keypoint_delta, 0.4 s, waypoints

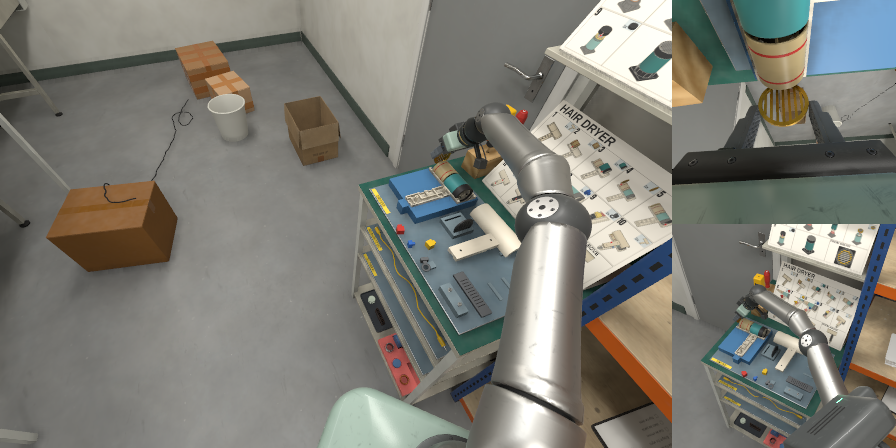R 334 620 777, -19 84 51, -94 0 -35, 58. Camera 1546, 0 78 62, 100 0 0

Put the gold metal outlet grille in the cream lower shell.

R500523500497500500505501503
